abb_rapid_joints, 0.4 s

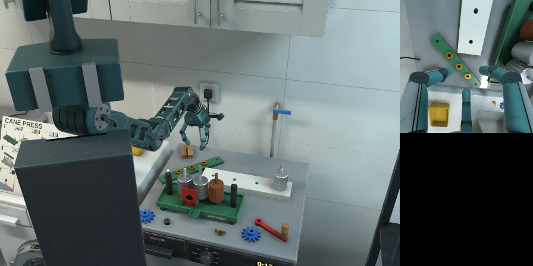R joints 34 45 55 -12 -62 -162, 556 -355 1019, -2 -1 -100, -64 77 1, 58, tips 0 -37 152, 33 19 153, -33 19 152. Torso joints 828. Base. Camera -782 -109 1929, 83 -16 -54, -20 -98 -2
MoveAbsJ [34.5,44.5,54.7,-12.4,-61.8,-162.5], vmax, fine, tool0;
g_MoveTo 58.2;
Set_thumb [0.0,-36.7,152.4];
Set_index [32.6,18.8,152.6];
Set_middle [-32.8,18.9,152.3];
Set_torso [827.7];
Set_base [0.0,0.0,0.0];

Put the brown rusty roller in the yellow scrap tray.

MoveAbsJ [40.9,36.2,75.8,-17.2,-76.1,-155.9], vmax, fine, tool0;
g_MoveTo 41.0;
Set_thumb [0.0,-28.5,152.5];
Set_index [25.2,14.1,152.7];
Set_middle [-25.8,15.5,152.4];
Set_base [0.1,0.0,0.0];
